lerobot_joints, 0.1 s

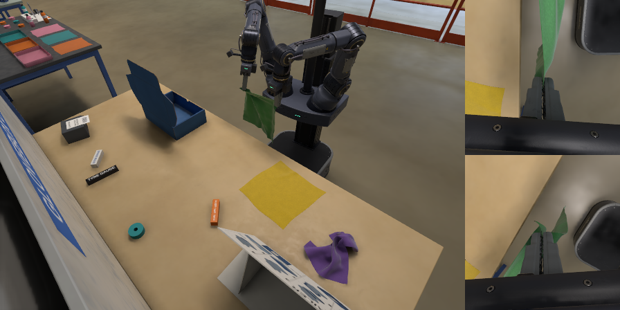R joints -29 19 1 86 -26 76 93, 468 -102 1014, 21 -3 -98, -84 -52 -17, 2. L joints -15 29 11 71 -20 88 -68, 493 105 1010, 0 -6 -100, -99 10 0, 2. Torso joints 390. Base. Camera 1354 618 1675, -52 -49 -70, -64 77 -6
{"right_j1.pos": -28.6, "right_j2.pos": 18.9, "right_j3.pos": 0.6, "right_j4.pos": 86.4, "right_j5.pos": -25.8, "right_j6.pos": 75.5, "right_j7.pos": 92.8, "right_grip.pos": 2, "left_j1.pos": -15.5, "left_j2.pos": 28.5, "left_j3.pos": 11.4, "left_j4.pos": 71.3, "left_j5.pos": -20.5, "left_j6.pos": 88.5, "left_j7.pos": -68.0, "left_grip.pos": 2, "t1.pos": 389.8, "forward.pos": 0.0, "left.pos": 0.0, "turn_left.pos": 0.0}

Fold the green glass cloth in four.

{"right_j1.pos": -28.3, "right_j2.pos": 19.0, "right_j3.pos": 0.3, "right_j4.pos": 86.2, "right_j5.pos": -25.2, "right_j6.pos": 75.5, "right_j7.pos": 93.7, "right_grip.pos": 0, "left_j1.pos": -16.1, "left_j2.pos": 29.0, "left_j3.pos": 11.1, "left_j4.pos": 70.6, "left_j5.pos": -21.4, "left_j6.pos": 89.4, "left_j7.pos": -67.8, "left_grip.pos": 2, "t1.pos": 389.8, "forward.pos": -0.1, "left.pos": -0.2, "turn_left.pos": 0.0}
